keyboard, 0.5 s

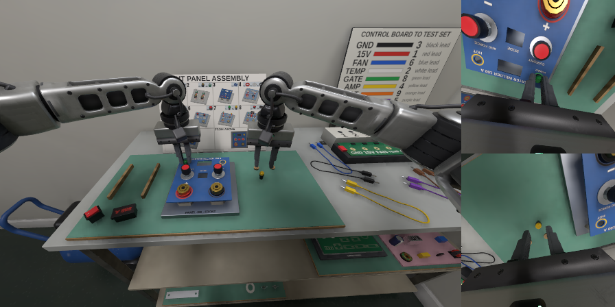R 99 296 349, 0 100 0, -99 0 11, 32. L -141 301 372, 0 100 1, -99 0 -14, 13. Base. Camera 377, 0 60 80, 100 0 0

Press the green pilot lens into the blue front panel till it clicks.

R> f3 L> r6 x6
